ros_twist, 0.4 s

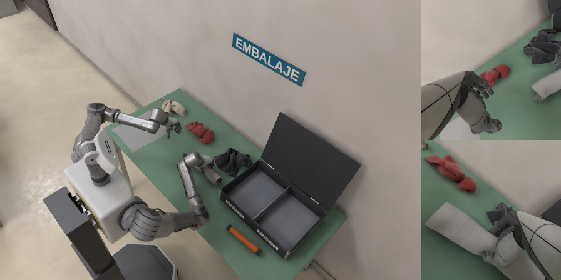R 667 47 42, 0 0 -100, 100 2 0, 20, tips 15 30 134, 25 66 135, 7 66 135, -12 66 132. L 631 301 183, -9 -1 -100, -99 -8 9, 59, tips 12 -13 134, 25 -88 135, 7 -89 135, -11 -89 131. Base. Camera -128 -791 1603, 47 47 -75, 73 -69 2

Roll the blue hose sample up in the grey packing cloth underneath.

right_twist: {linear: {x: 0.006, y: -0.023, z: 0.124}, angular: {x: 0.00, y: 0.00, z: 0.00}}
right_gripper: {position: 0.005}
right_thumb: {thumb_x: 0.000, thumb_y: 0.000, thumb_z: 0.001}
right_index: {index_x: 0.000, index_y: 0.000, index_z: 0.000}
right_middle: {middle_x: 0.000, middle_y: 0.000, middle_z: 0.000}
right_ring: {ring_x: 0.000, ring_y: 0.000, ring_z: 0.000}
left_twist: {linear: {x: 0.000, y: 0.000, z: 0.000}, angular: {x: 0.00, y: 0.00, z: 0.00}}
left_gripper: {position: 0.060}
left_thumb: {thumb_x: 0.000, thumb_y: 0.000, thumb_z: 0.000}
left_index: {index_x: 0.000, index_y: 0.000, index_z: 0.000}
left_middle: {middle_x: 0.000, middle_y: 0.000, middle_z: 0.000}
left_ring: {ring_x: 0.000, ring_y: 0.000, ring_z: 0.000}
cmd_vel: {linear: {x: 0.000, y: 0.000}, angular: {z: 0.000}}
